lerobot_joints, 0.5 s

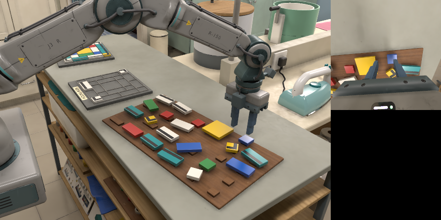R joints 11 59 -7 57 7 64 -30, 715 -162 58, 0 0 -100, 22 -98 0, 43. Torso joints 533. Base. Camera 158 -732 561, 41 76 -51, 88 -48 0
{"j1.pos": 10.7, "j2.pos": 59.5, "j3.pos": -7.0, "j4.pos": 57.4, "j5.pos": 6.7, "j6.pos": 63.7, "j7.pos": -29.8, "grip.pos": 39, "t1.pos": 533.1, "forward.pos": 0.0, "left.pos": 0.0, "turn_left.pos": 0.0}

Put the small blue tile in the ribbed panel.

{"j1.pos": 12.5, "j2.pos": 61.4, "j3.pos": -6.8, "j4.pos": 53.8, "j5.pos": 6.5, "j6.pos": 65.3, "j7.pos": -31.4, "grip.pos": 39, "t1.pos": 533.1, "forward.pos": -0.2, "left.pos": 0.0, "turn_left.pos": 0.0}
